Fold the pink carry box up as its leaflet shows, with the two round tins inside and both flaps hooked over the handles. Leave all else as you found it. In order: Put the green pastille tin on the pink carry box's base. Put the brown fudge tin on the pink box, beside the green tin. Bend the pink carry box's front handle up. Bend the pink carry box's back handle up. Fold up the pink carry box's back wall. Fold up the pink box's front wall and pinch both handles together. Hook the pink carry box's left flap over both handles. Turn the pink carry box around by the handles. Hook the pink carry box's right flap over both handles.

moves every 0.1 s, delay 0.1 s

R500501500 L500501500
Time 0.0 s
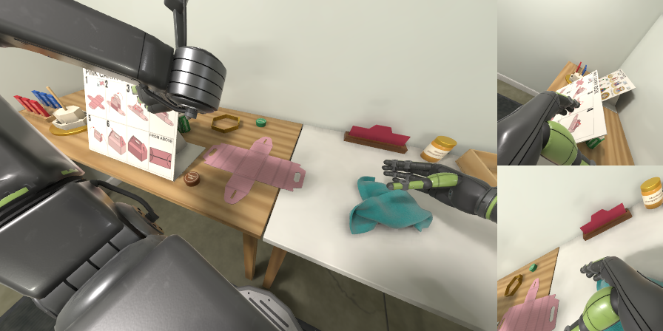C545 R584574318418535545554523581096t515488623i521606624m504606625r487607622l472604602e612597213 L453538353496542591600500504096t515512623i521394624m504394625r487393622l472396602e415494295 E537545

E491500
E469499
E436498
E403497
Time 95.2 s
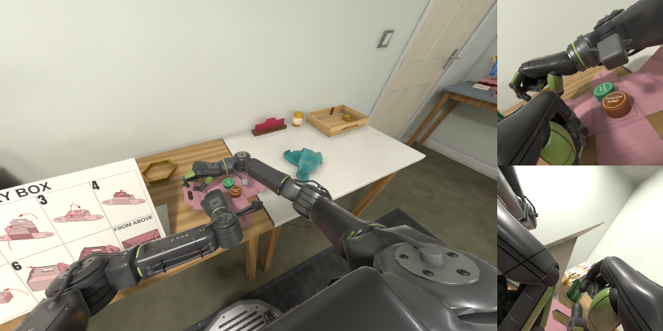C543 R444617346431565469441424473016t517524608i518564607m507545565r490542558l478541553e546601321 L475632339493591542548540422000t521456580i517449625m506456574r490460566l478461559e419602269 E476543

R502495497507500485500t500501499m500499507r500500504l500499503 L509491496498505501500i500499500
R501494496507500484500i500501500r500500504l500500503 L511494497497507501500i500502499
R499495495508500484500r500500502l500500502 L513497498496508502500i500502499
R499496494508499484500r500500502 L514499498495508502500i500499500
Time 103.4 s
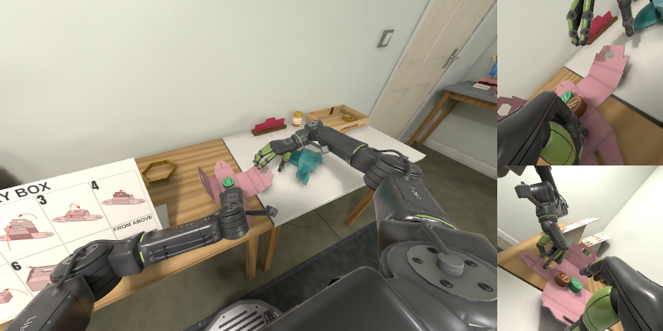C543 R519614369453586481420450467096t515487623i521601626m504607625r487607621l473601604e587577321 L491632337497596527512527404000t521456580i517452624m506456574r490460566l478461559e421597274 E476543

R498514499498500504500 Li499496501
R495520497497500507500 Li499496501
R491521496497500508500
R488515495497500508500 Li499494502
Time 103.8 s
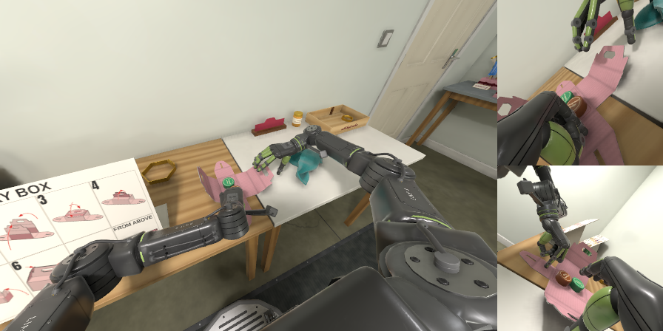C543 R518620368447582479424443469096t515487623i521601626m504607625r487607621l473601604e583582321 L491632337497596527512527404000t521456580i517452624m506456574r490460566l478461559e421597274 E476543

R485505493497500506500e493515497
R484495492498500504500e498511496
R485487493 Li499496501
R486482494
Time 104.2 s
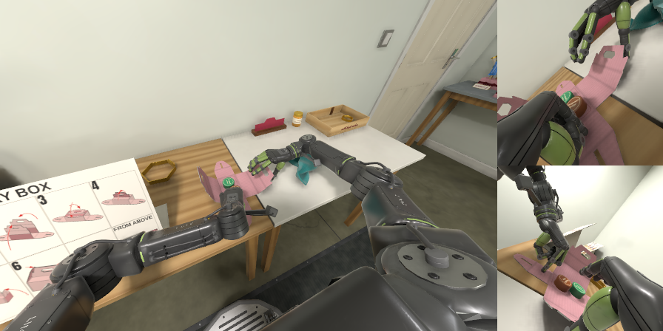C543 R511620366441577475429436471096t515487623i521601626m504607625r487607621l473601604e582587320 L491632337497596527512527404000t521456580i517452625m506456574r490460566l478461559e421597274 E476543

R485478494 Li499497501
R483476493
R482475492t500501500
R479475491501500499500 Li499497501
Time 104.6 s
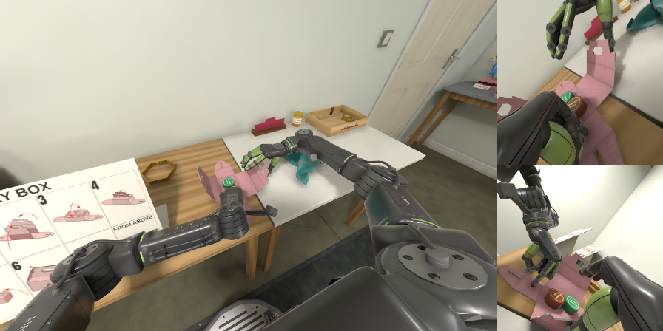C543 R506612364441577476429436471096t515487623i521601626m504607625r487607621l473601604e583585320 L491632337497596527512527404000t521456580i517452625m506456574r490460566l478461559e421597274 E476543

R474476489502500497500 Li499496501
R470480488503500494500e497488506
R468484486503500492500e494487508
R466489485504500491500e490487510
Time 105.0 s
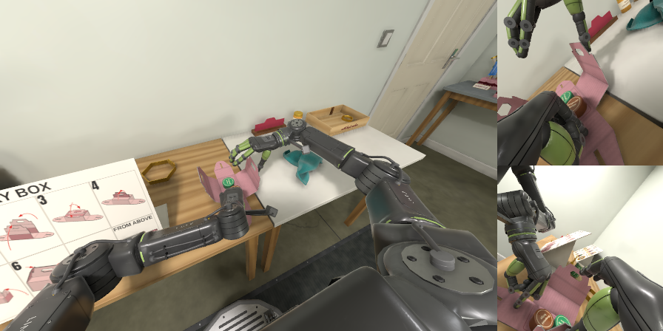C543 R495602359445580477426441469096t515487622i521601626m504607625r487607621l473601604e583581322 L491633337497596527512527404000t521456580i517453624m506456574r490460566l478461559e421597274 E476543

R464495484505500490500
R464500485505500488500t500502501 Li499495502
R464505485505500488500
R465508485505500488500t501503501
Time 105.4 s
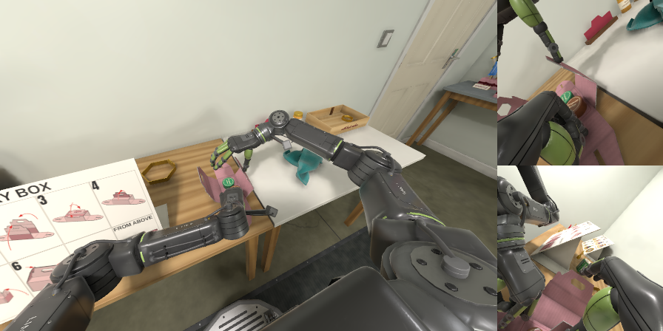C543 R481600353459589483417455466096t515487622i521601626m504607625r487607621l473602604e577577327 L491633337497596527512527404000t521456580i517453624m506456574r490460566l478461559e421597274 E476543

R468512486505500488500 Li499497501
R474514488506500487500 Li499495502
R481514491506500486500e478485509
R490511495506500486500 Li499496501
